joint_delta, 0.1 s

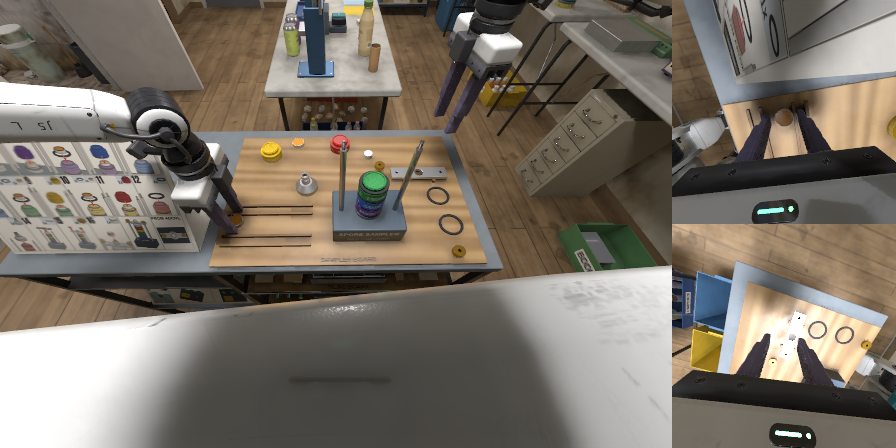R joints 107 39 -108 69 -75 88 -67, 568 -302 162, 0 0 -100, -100 -8 0, 50. L joints 106 42 -123 107 -84 65 -36, 436 207 31, 0 0 -100, 99 -11 0, 49. Torso joints 373. Base. Head -6 60. Camera 136 -7 485, 49 -5 -87, -10 -99 0

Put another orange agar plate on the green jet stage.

L502503500509499502504500 B500500500
